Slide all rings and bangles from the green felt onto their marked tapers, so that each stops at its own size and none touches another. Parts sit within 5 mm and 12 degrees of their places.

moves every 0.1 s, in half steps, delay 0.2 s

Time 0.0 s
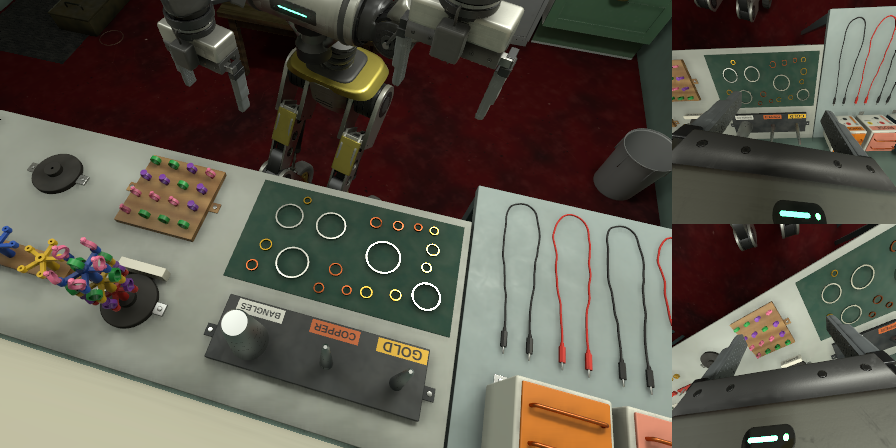C561 R446626387500600500586500450110e405584445 L534596355500600500586500450110e567570412

hold
R500496500 L500496500
R500486500e500486500 L500486500e500486500
R500472500e500470500 L500472500e502470500
R500460500e500460500 L500460500e500460500
R500450500e502458500 L500450500e496456500
R500450500e502456500 L500450500e496456500
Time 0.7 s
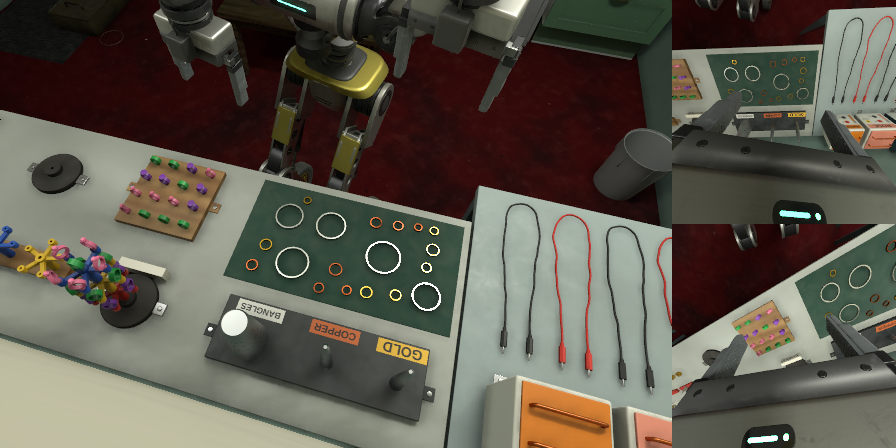C561 R446620387500600500586500450110e405578445 L534590355500600500587500450110e566564412

R500454500e502456500 L500454500e498458500
R500460500e500458500 L500460500e500460500
R500462500e500460500 L500462500e500460500
R500462500e500460500 L500462500e500460500
R500460500e500460500 L500458500e500460500
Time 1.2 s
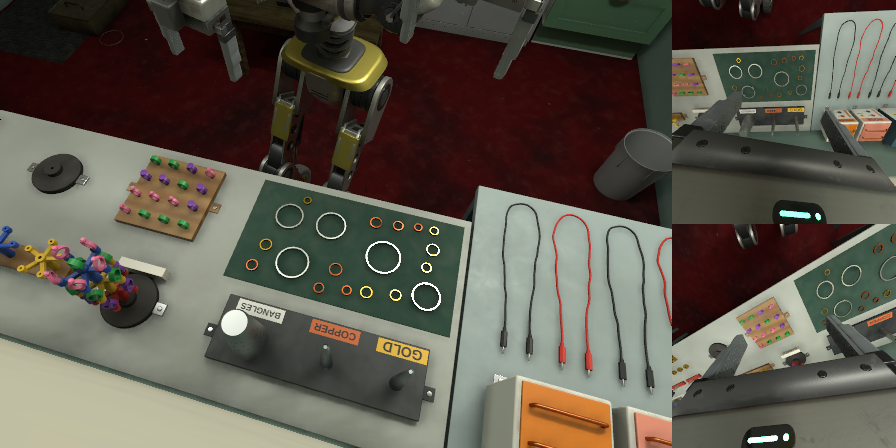C561 R446608387500600500586500450110e405567445 L534577355500600500586500450110e566553412

R500458500e500460500 L500458500e500460500
R500462500e500460500 L500462500e502460500
R500462500e500460500 L500462500e502460500
R500464500e498462500 L500466500e502460500
R500474500e496466498 L500476500e506466501
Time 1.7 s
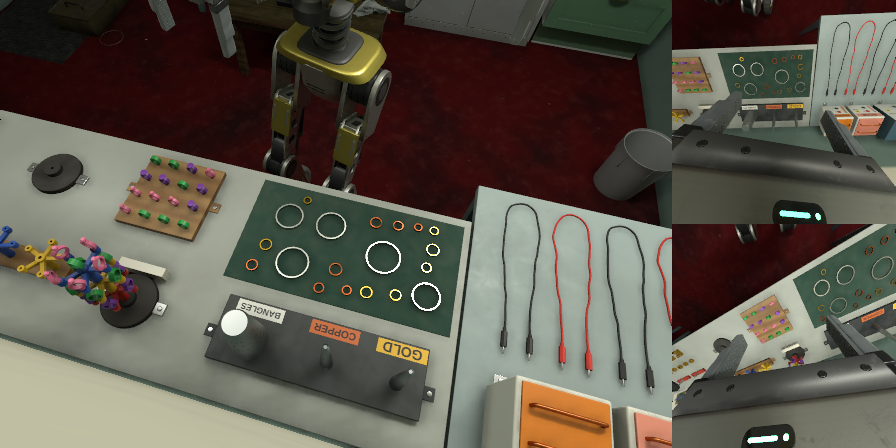C561 R446597387500600500586500450110e405555445 L534566355500600500586500450110e566541412

R500490500e496482498 L500488500e506482501
hold
hold
hold
hold
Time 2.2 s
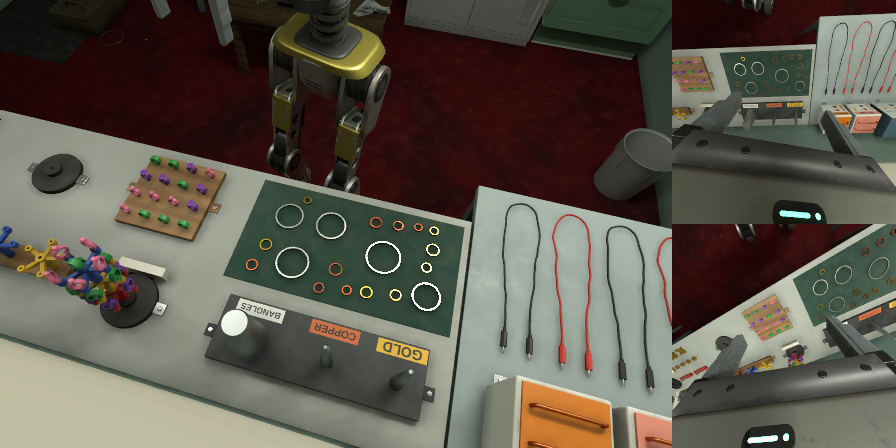C561 R446594387500600500586500450110e404551445 L534563355500600500587500450110e567537412

L500500500
B492500500
B479500500
B471500500
B474500500
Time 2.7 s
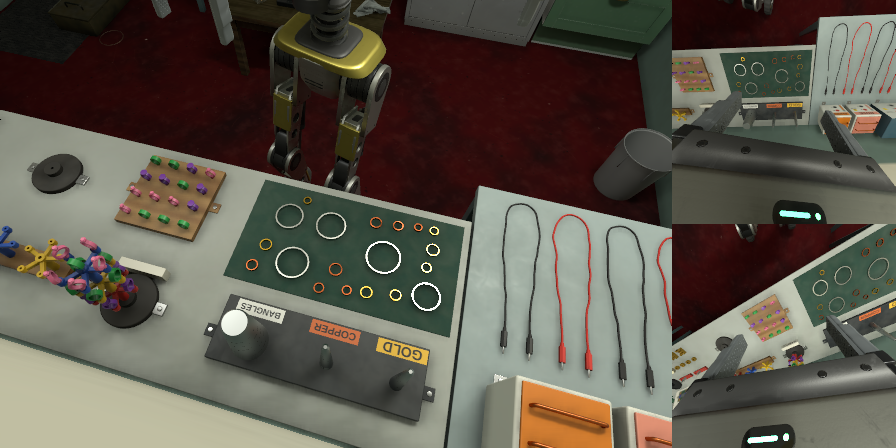C561 R447594389500600500586500450110e407551448 L535563358500600500586500450110e569537416

B486500500
hold
hold
hold
hold
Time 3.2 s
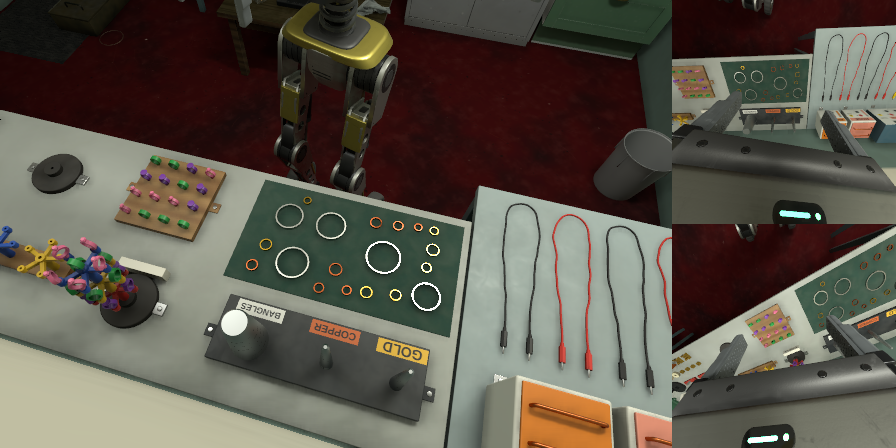C561 R451594396500600500586500450110e410551454 L539563364500600500586500450110e572537422

hold
hold
hold
L504502500
L514510495500502498500
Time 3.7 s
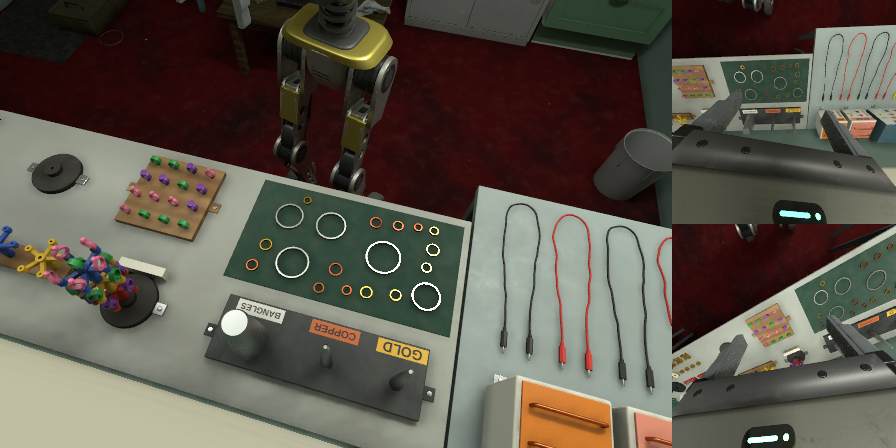C561 R451593396500600500586500450110e410551454 L539563364500600500586500450110e572537422

L527522485500504498500
L540534478502506496500
L554546474501510494500
L563560471501512492500
L571574469503516492500
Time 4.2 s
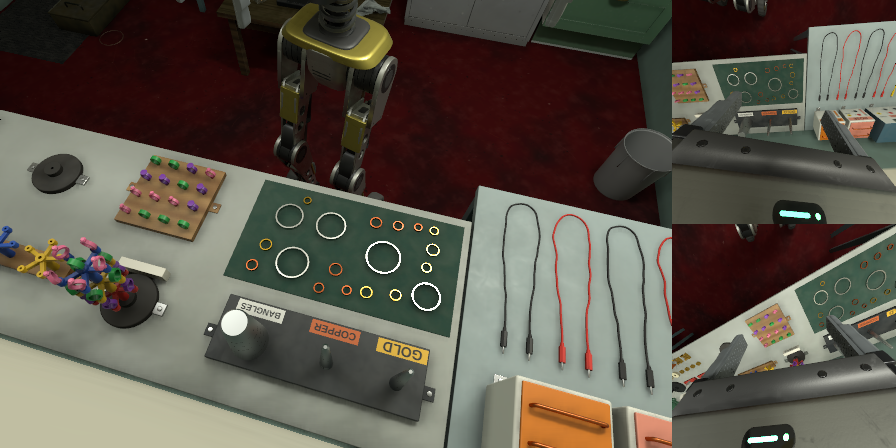C561 R452593396500600500586500450110e410551454 L548570360503600500584498445110e577541420

L577588468505522489500
L579602470507526487500
L576616474509532485500
L570628477509538485500e544578479
L560638480511544487500e542588478
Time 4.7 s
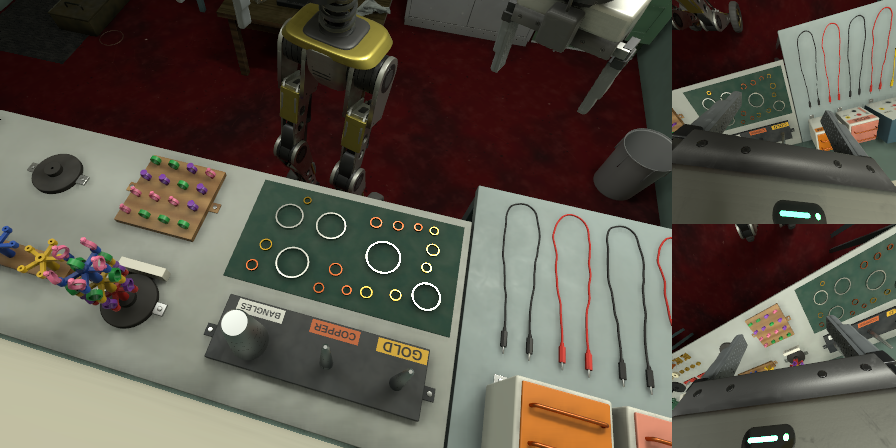C561 R452593396500600500586500450110e410551454 L568596352514599504569493428110e589556415

L549646483513550487500e536594478
L531650489515558486500e528598479
L511652493513564489500e520604480
L491652493511570489500e512608483
L469644493509576489500e502606482
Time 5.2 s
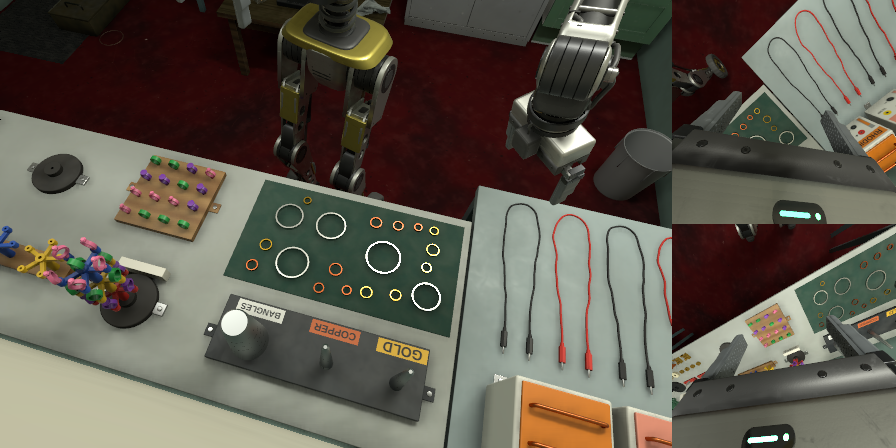C561 R452593396500600500586500450110e410551454 L579637348528596505524498403110e598582409

L451632491505580489500e492602485
L438614484501580488500e485598487
L427588477493576487500e479584488
L419564474487572487500e477574492
L417544474485566487500
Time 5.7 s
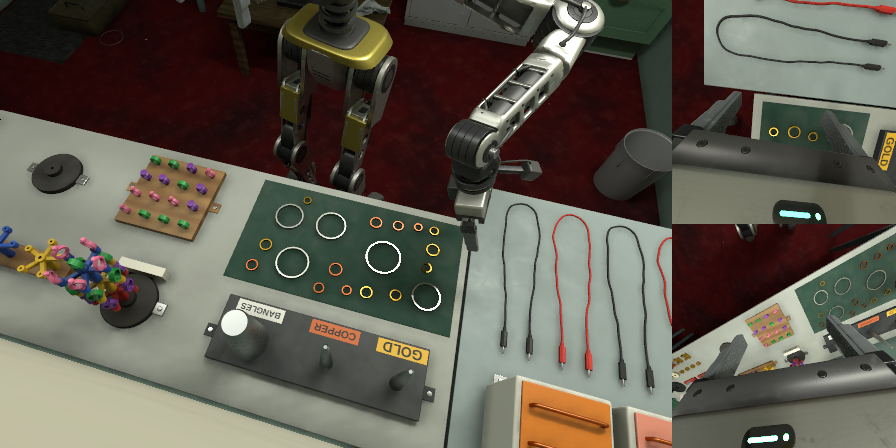C561 R452593396500600500586500450110e410551454 L565671345535592483452502412110e595610405

L417526472481560488500
L417514472479556488500
L419504478479550488500
L424496482479542490500e478538498
L432490485481536492500e480532500
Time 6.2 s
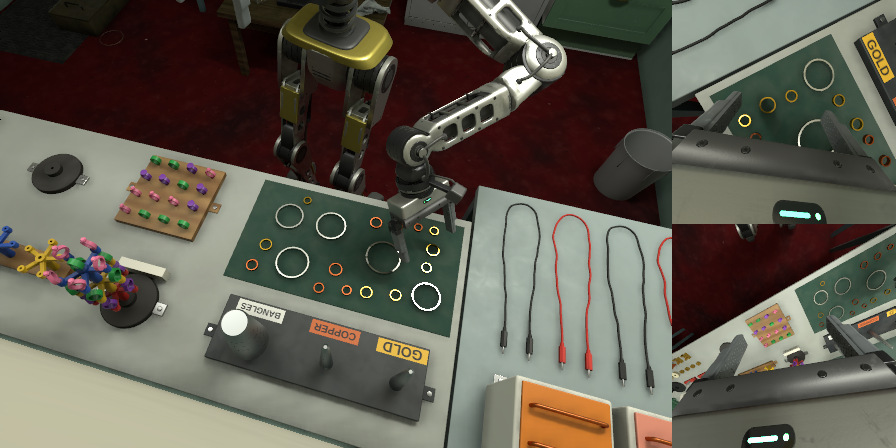C561 R452593396500600500586500450110e410551454 L542678338527582450412500452110e588624403

L443488490483530494500e484522498
L451488493485524495500e488516497
L463492496490518497500
L478494498494512497500
L490496499
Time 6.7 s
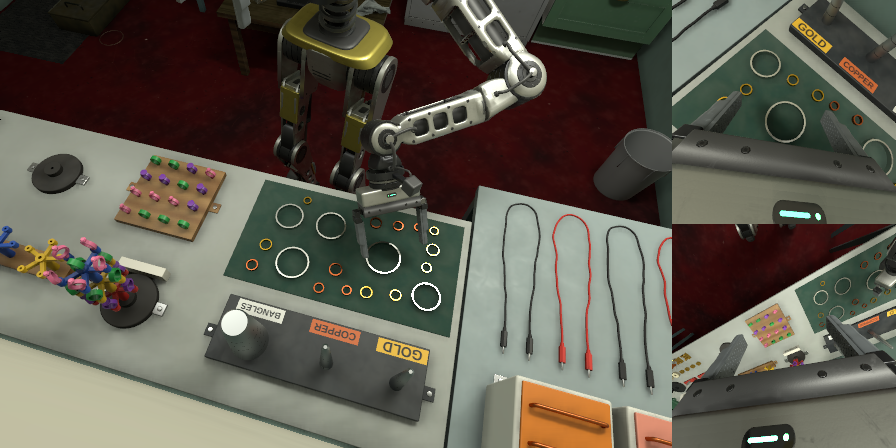C561 R451593396500600500586500450110e410551454 L527675335516572432403500477110e584631402

L496498498498500500500
L500500500
hold
hold
L500522500500500500475
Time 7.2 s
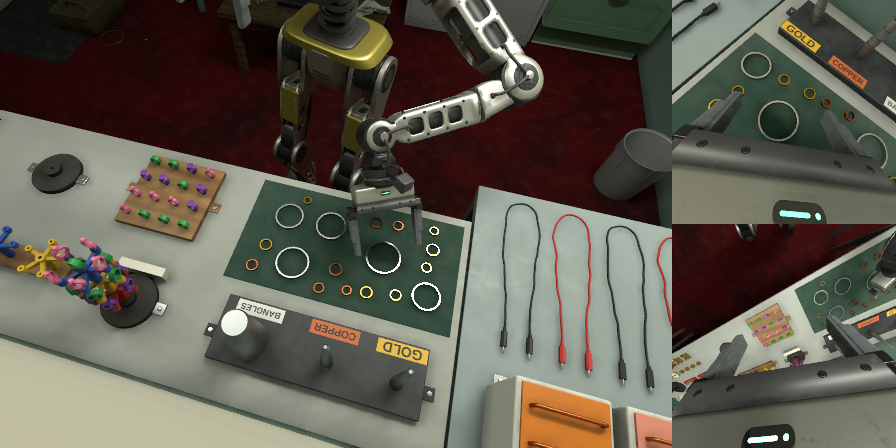C561 R452593396500600500586500450110e410551454 L526674335515571431402500479110e583631402

L498544500
L496552500
L498546500
L500536502
L500524502
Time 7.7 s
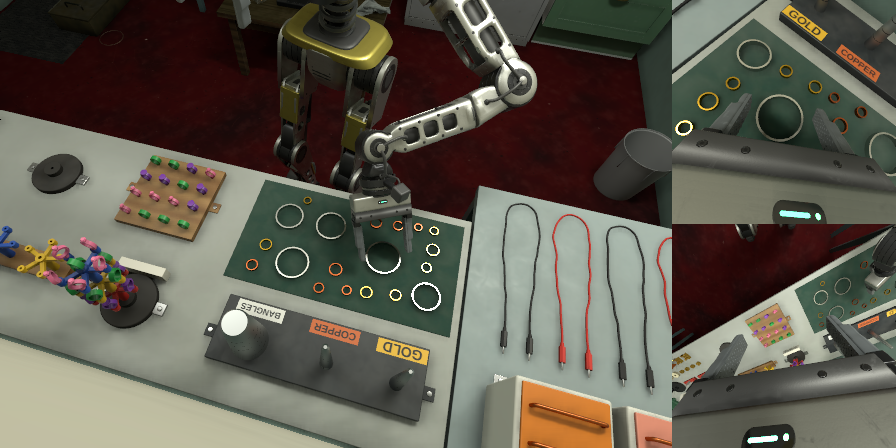C561 R452593396500600500586500450110e410551454 L525684335515571431402500479085e581635404

L500516500
L500510500
L500504500
L500502500
L500500500500500500460
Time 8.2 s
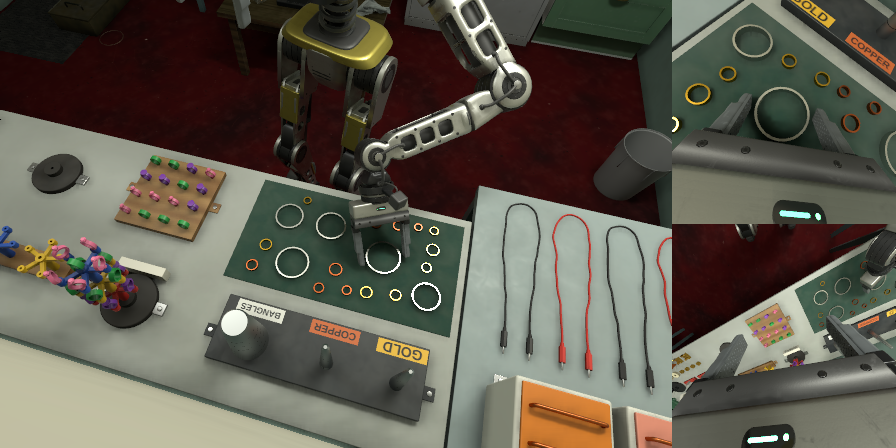C561 R452593396500600500586500450110e410551454 L525688335515571431402500479085e581637404

L500500500500500500460
L500500500500500500460
L500500500500500500490
L500496498500500500490
L493478495500502500490
L483456488500506500500
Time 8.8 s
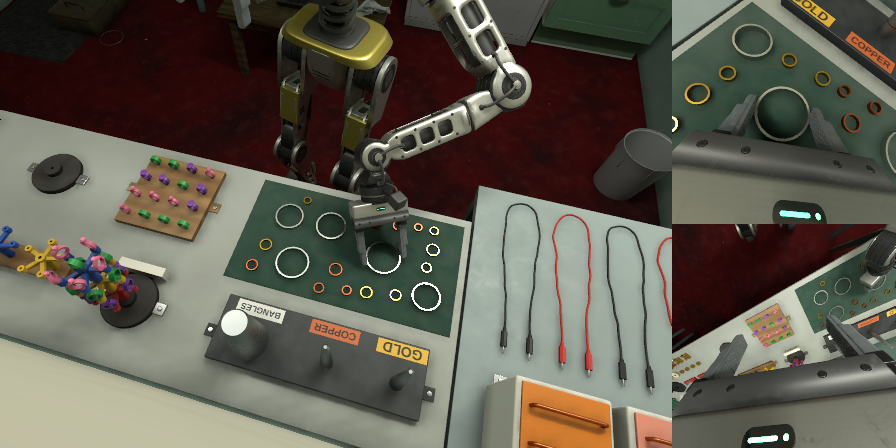C561 R452593396500600500586500450110e410551454 L525688335515571431402500479073e581637404

L463438476500510500500
L446430465500512500500
L433430456500516500500
L429434453500518500500
L425438451500520502500
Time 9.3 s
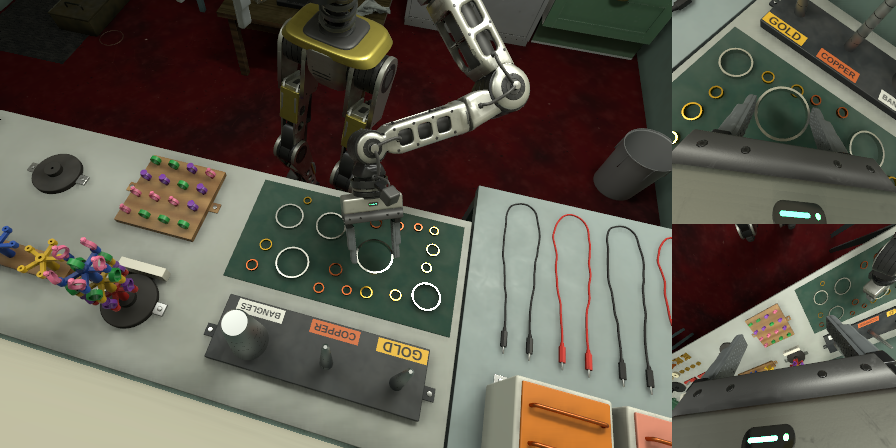C561 R452593396500600500586500450110e410551454 L516674329509571430401500487073e574635397

L423442450500520502500
L421446450498520500500
L418450448498520500500
L418456446500520500500
L416462446500522500500
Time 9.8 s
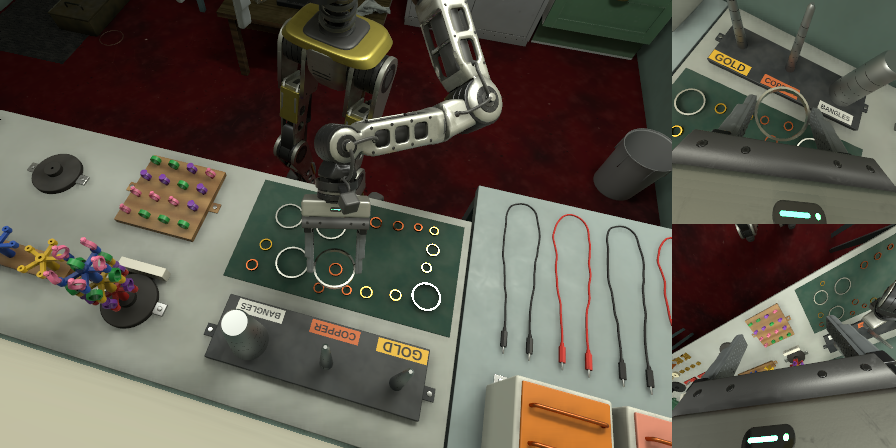C561 R452593396500600500586500450110e410551454 L494658315496571429400500506073e557633387

L412470445498522500500
L412478443498520502500
L416492446500514502500
L425502451
L442508462
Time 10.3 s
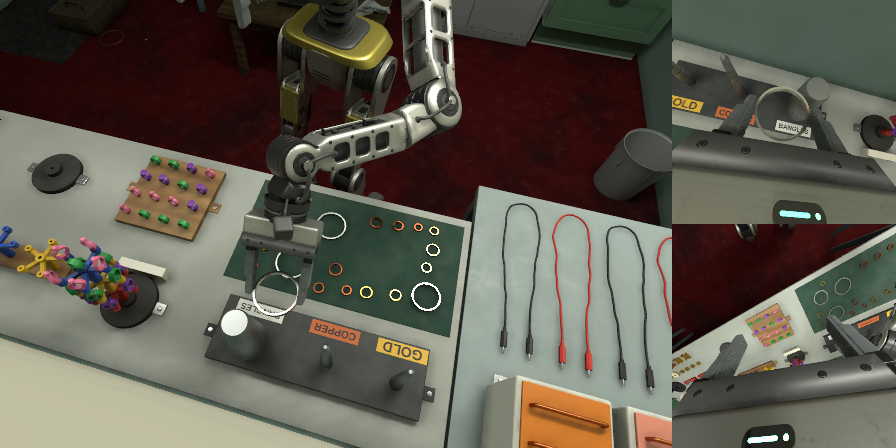C561 R452593396500600500586500450110e410551454 L471650299482571432403500525073e533625380

L461512474
L482508486498500500500
hold
hold
hold
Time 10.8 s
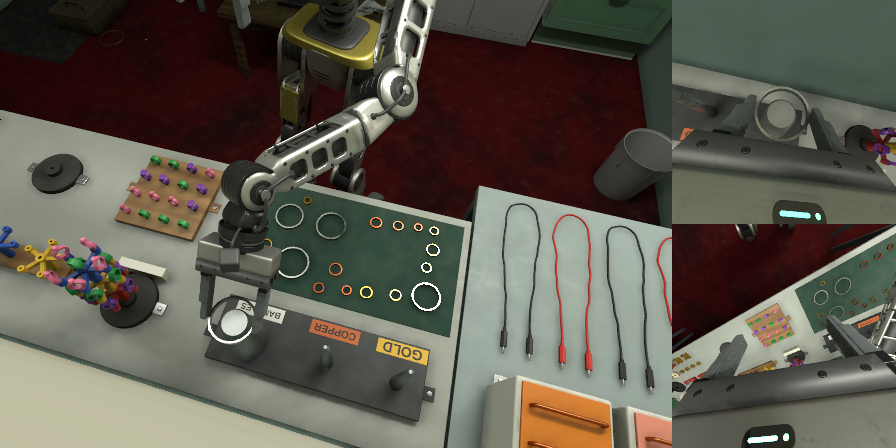C561 R452593396500600500586500450110e410551454 L459651292481571432404500526073e520620380

L502508500
L502516498
L500530498
L498544500
L500560502
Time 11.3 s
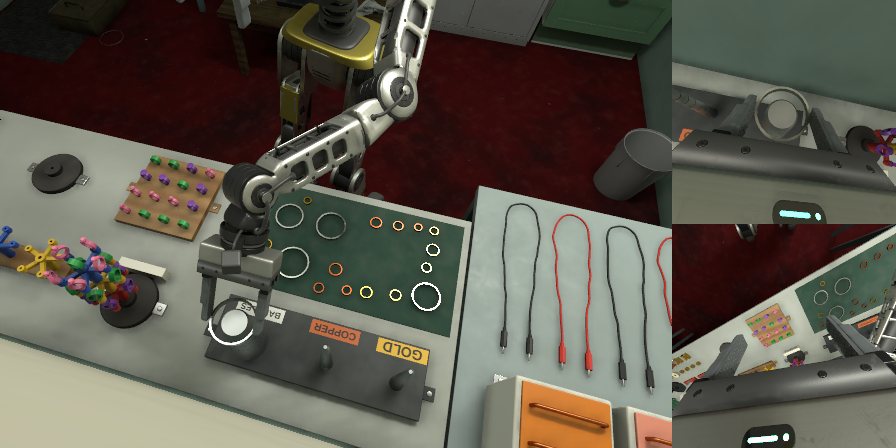C561 R452593396500600500586500450110e410551454 L459654291481570432403500526073e520621381

L500570502
L500572500
L500566500
L500554500
L500544500
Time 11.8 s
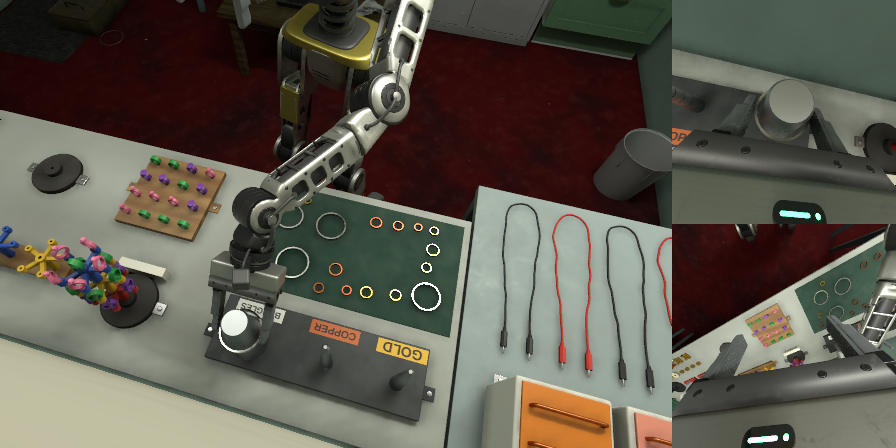C561 R452593396500600500586500450110e410551454 L459671291481571432403500526073e516627384

L500530502
L500518500
L500508500
hold
hold
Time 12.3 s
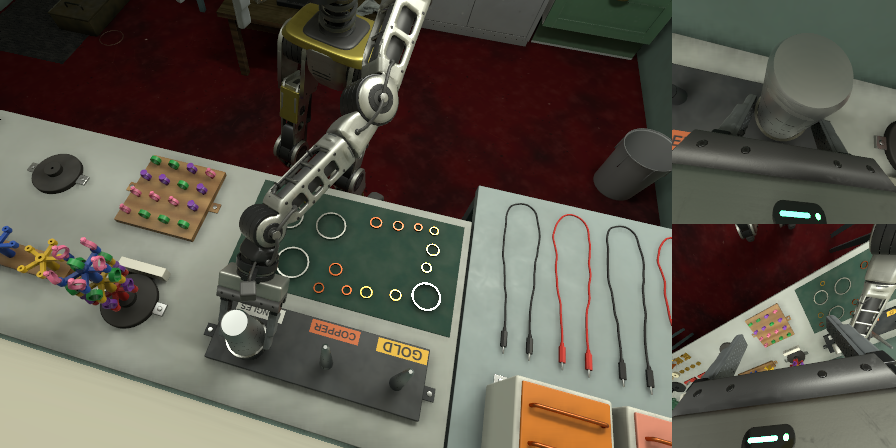C561 R452593396500600500586500450110e410551454 L459680292481570432404500526073e513627385

L500500500500500500510
L500500500500500500508
L500500500
hold
L505500512
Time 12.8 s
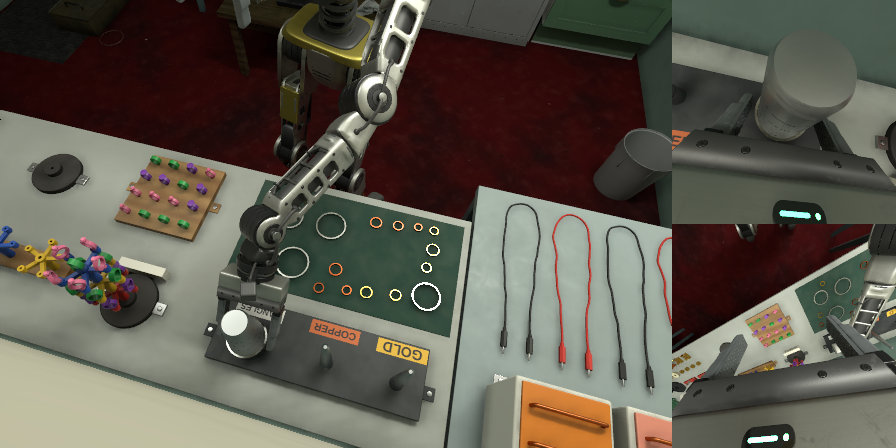C561 R452593396500600500586500450110e410551454 L459680292481570432404500526081e513627385

L511500533
L520502554
L527500570
L534500579
L539502589
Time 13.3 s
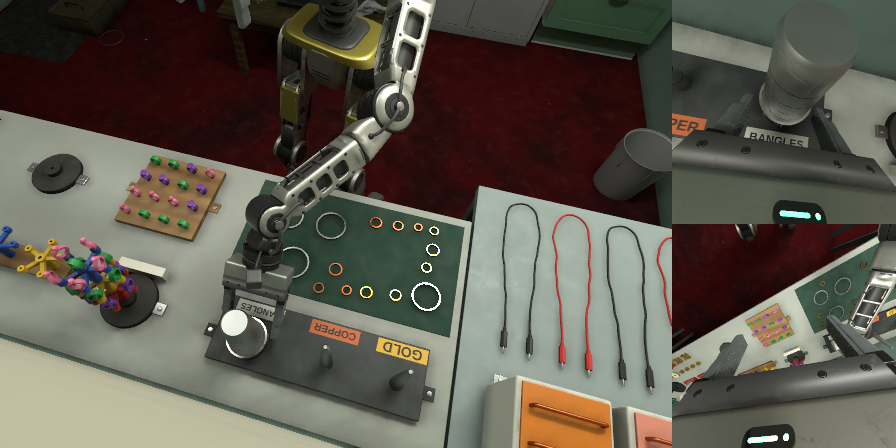C561 R452593396500600500586500450110e410551454 L462680300481570431403500526081e529636386

L544504594e581534528
L543508590
L538510581
L528514559
L518516536
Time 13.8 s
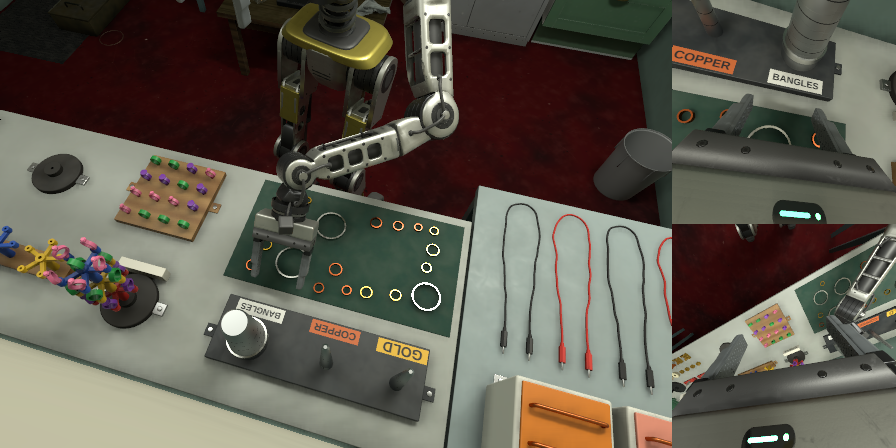C561 R452593396500600500586500450110e410551454 L473681325481570431404500526081e551644393

L508512517
hold
hold
hold
hold
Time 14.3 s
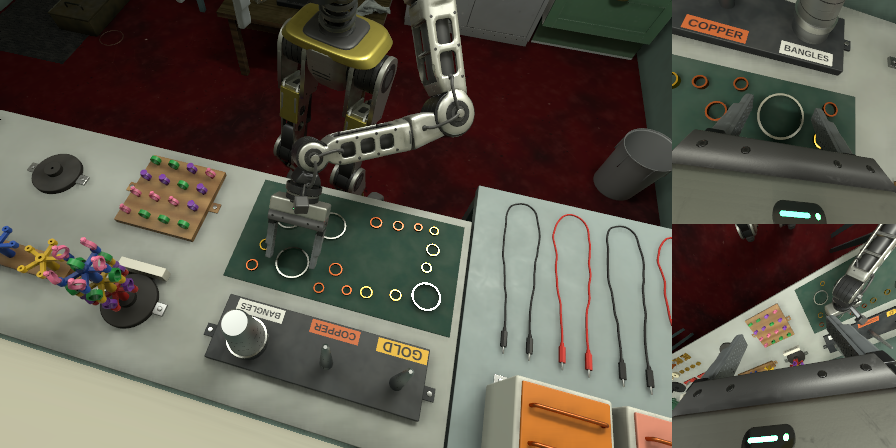C561 R452593396500600500586500450110e410551454 L477684332481570432404500526081e554645396

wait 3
L498512500
L498524500
L500524500
L500516500
L500508500
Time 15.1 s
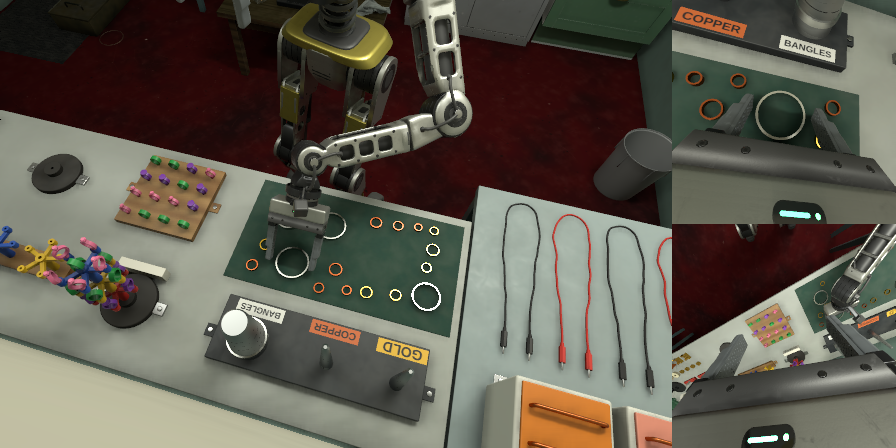C561 R452593396500600500586500450110e410551454 L477687332481570432403500526081e554646396

L500504500
hold
hold
L500500500500500500460
L500500500500500500460
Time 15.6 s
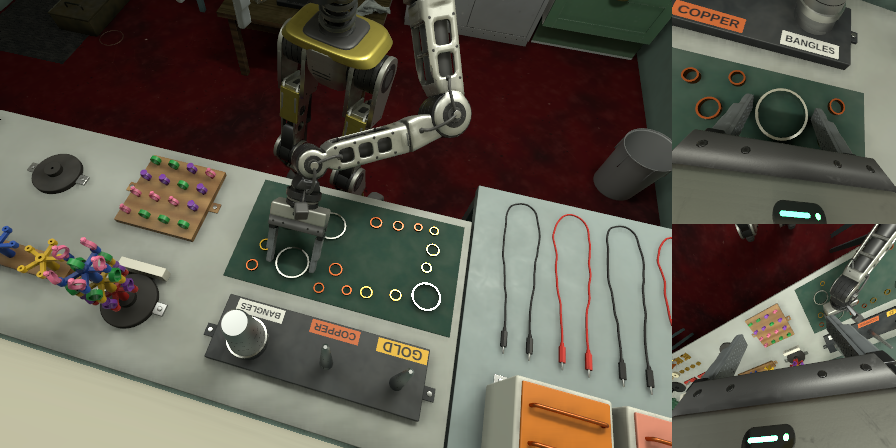C561 R452593396500600500586500450110e410551454 L476689332481570432404500526081e554647396

L500500500500500500460
L500500500500500500490
L500496500500500500490
L498476496500500500490
L495452488
L490430477
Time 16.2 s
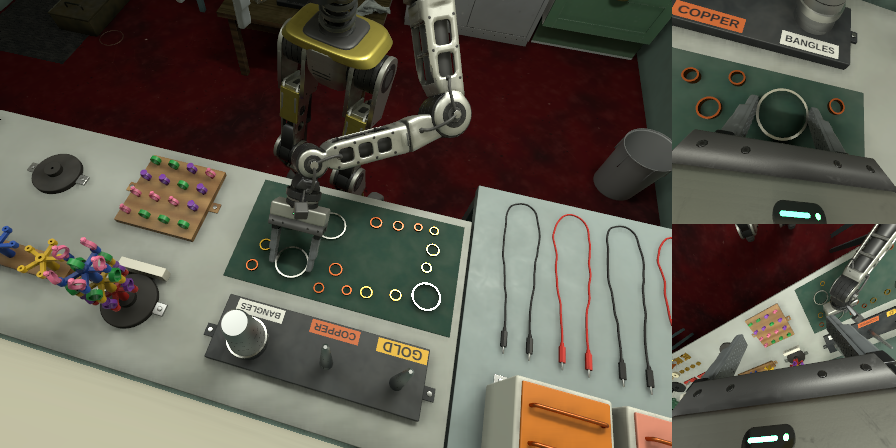C561 R452593396500600500586500450110e410551454 L476687331481570432404500526069e554646396

L486414465
L481408456
L477410450
L474414442
L471420437
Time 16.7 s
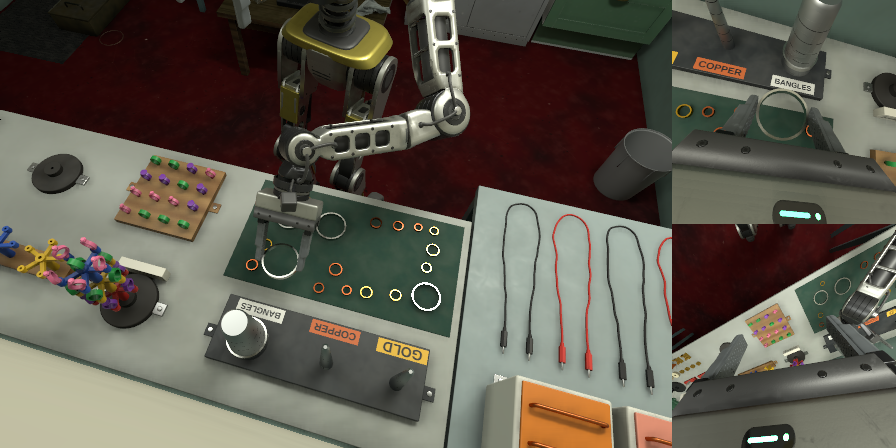C561 R452593396500600500586500450110e410551454 L472664321481570432404500526069e547638388

L468432427500500500500
L466446419
L464474419
L466500423
L474516440
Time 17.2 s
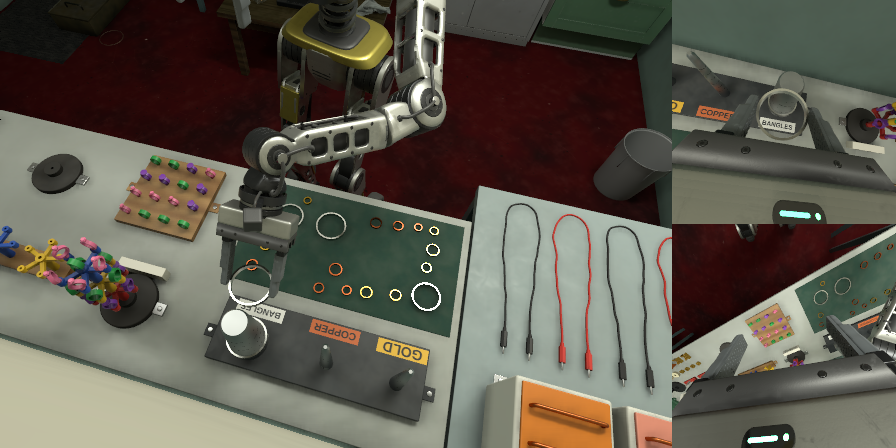C561 R452593396500600500586500450110e410551454 L463648301481571432403500526069e530625380

L482520462
L492514481
hold
hold
hold
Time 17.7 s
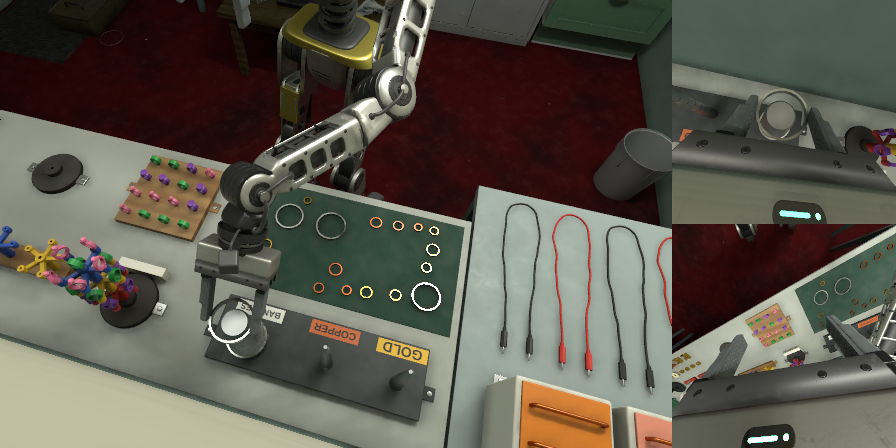C561 R452593396500600500586500450110e410551454 L459651291481571432404500526069e519620380

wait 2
L500506500
L502514498
L500526498
L500536500
L500550502
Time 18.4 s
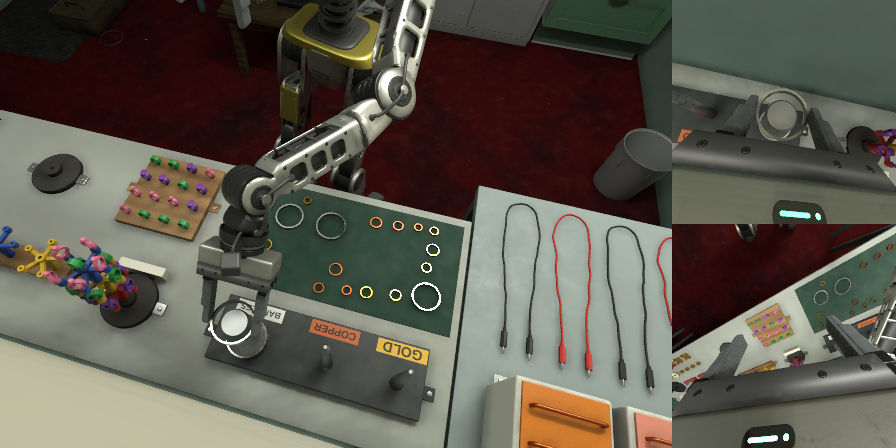C561 R452593396500600500586500450110e410551454 L459655291481571432403500526069e519621381

L500560500
L500558500
L500554502
L500544500
L500534500
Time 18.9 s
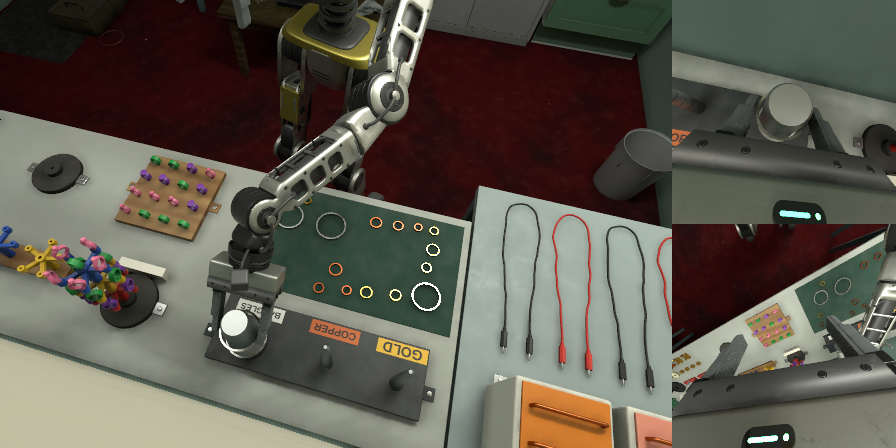C561 R452593396500600500586500450110e410551454 L459669291481571432404500526069e517626383

L500522500
L500516500
hold
hold
hold
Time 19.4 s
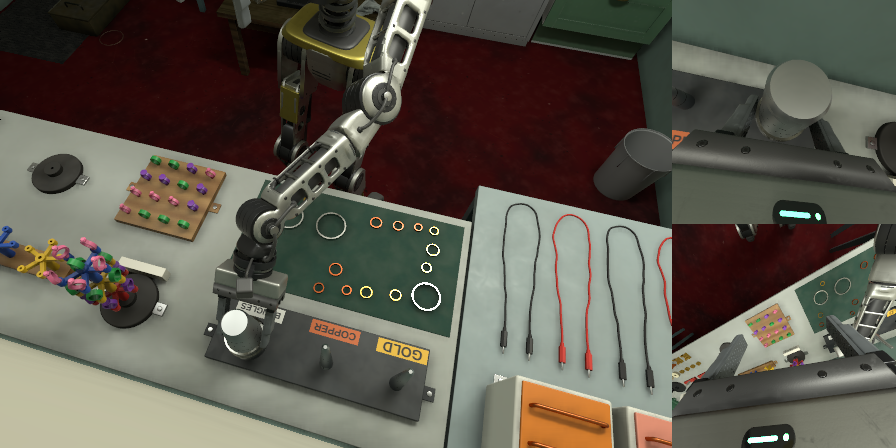C561 R452593396500600500586500450110e410551454 L459675291481571432403500526069e514626384

L500500500500500500510
L500500500500500500508
hold
hold
L505500510
L511500529
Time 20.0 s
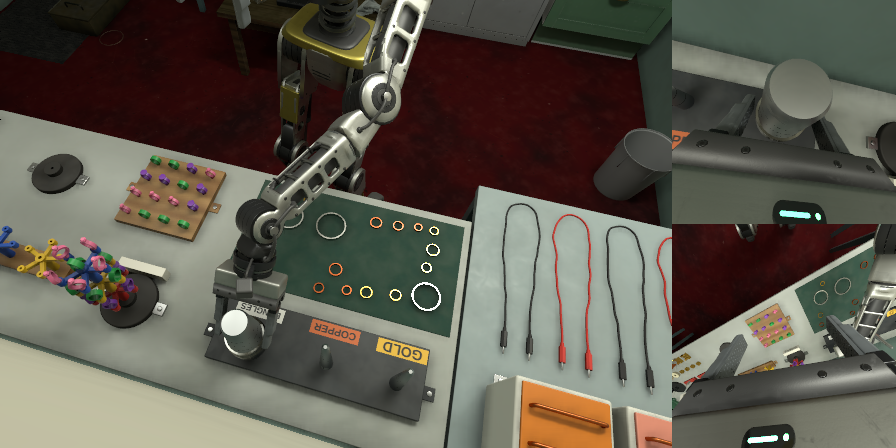C561 R452593396500600500586500450110e410551454 L459675291481571432404500526077e514626384

L523502550
L535502569
L544504578e592548519
L549504584
L551504585
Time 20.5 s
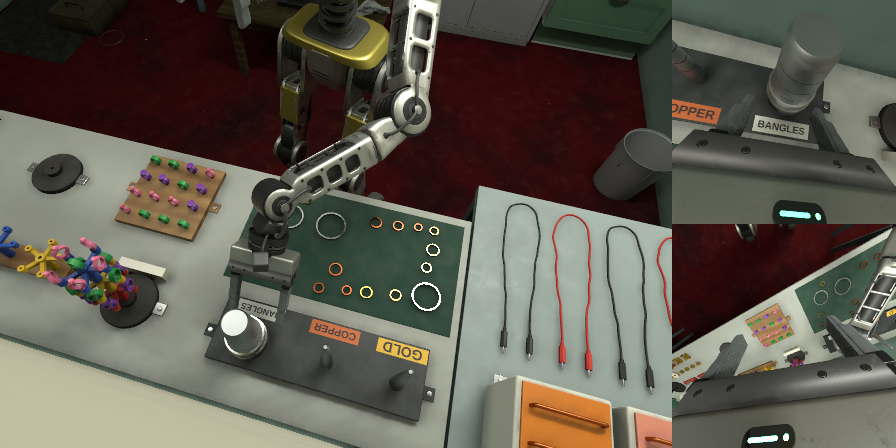C561 R452593396500600500586500450110e410551454 L466676306481571432403500526077e535637387

L553506585
L555508585
L555508585
L555510585
L555512583
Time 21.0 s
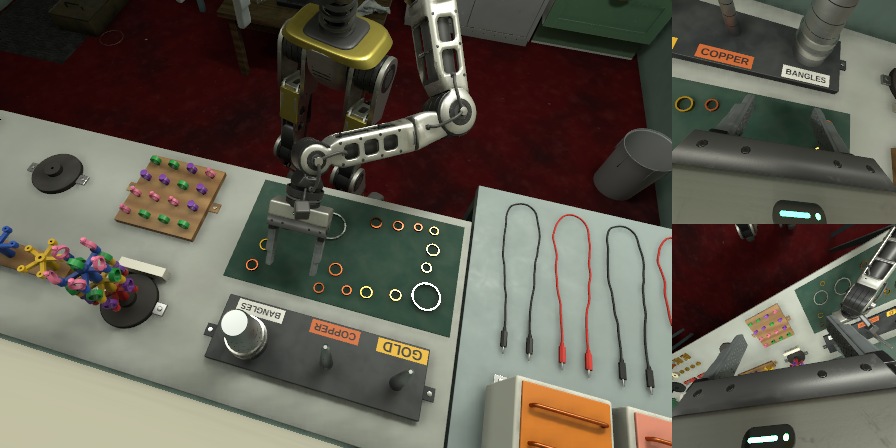C561 R452593396500600500586500450110e410551454 L481677330481570432404500526077e558643394

L552516579
L550518573
L540520560e545496532
L526524542
L514520523
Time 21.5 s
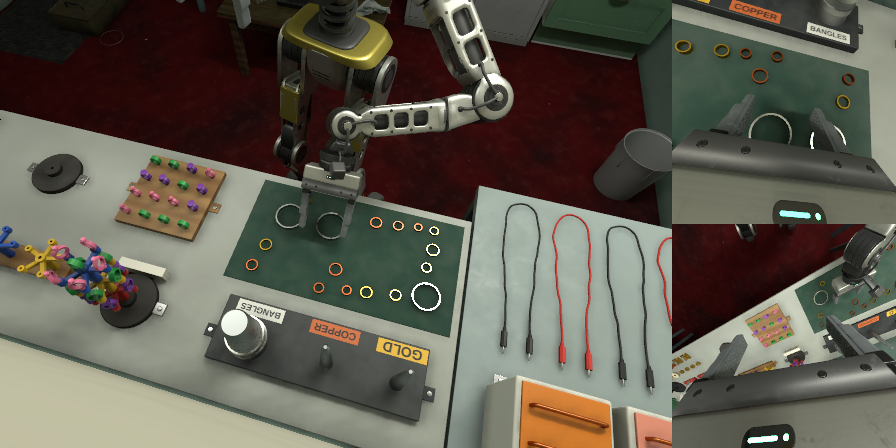C561 R452593396500600500586500450110e410551454 L495681350481570432404500526077e575641403

hold
L502502502
hold
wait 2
L498512498
L498522500
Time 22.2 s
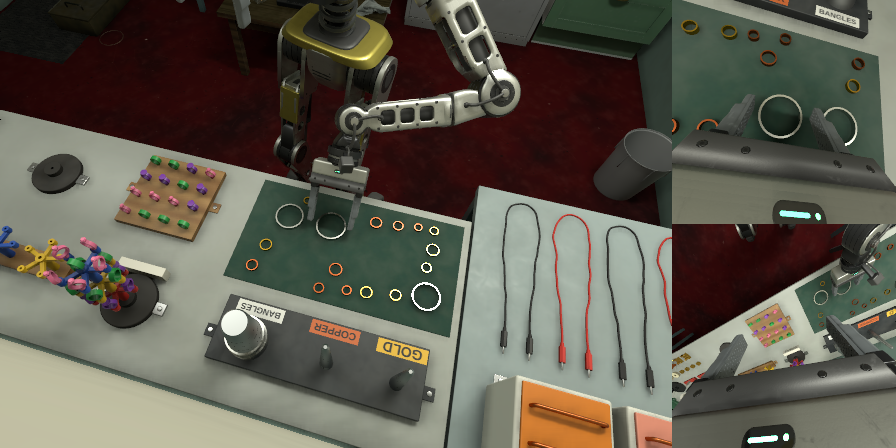C561 R452593396500600500586500450110e410551454 L497684354481571432404500526077e577641405

L500524500
L500518500
hold
L500502500
L500500500500500500460
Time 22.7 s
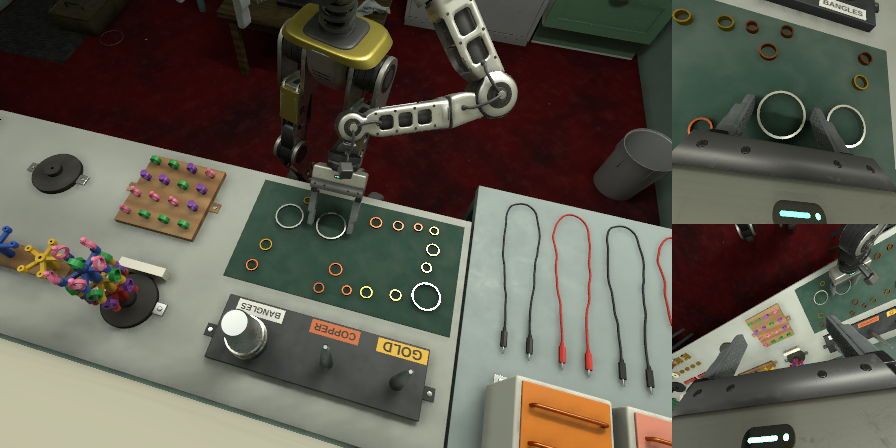C561 R452593396500600500586500450110e410551454 L496688353482571432403500526077e577642406

L500500500500500500460
L500500500500500500460
L500500500500500500490
L500498498500500500490
L495480494500500500490
L490458485
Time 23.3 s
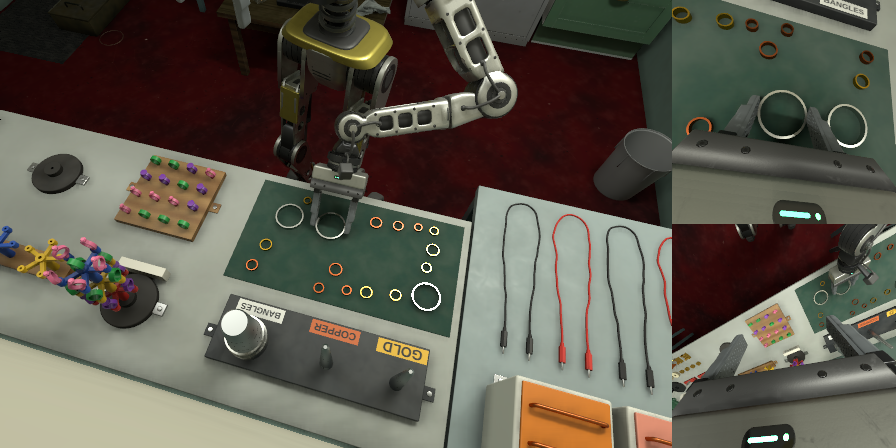C561 R452593396500600500586500450110e410551454 L496688353481571432403500526065e577642406

L481440468
L471430451
L464428439
L461432436
L459436432
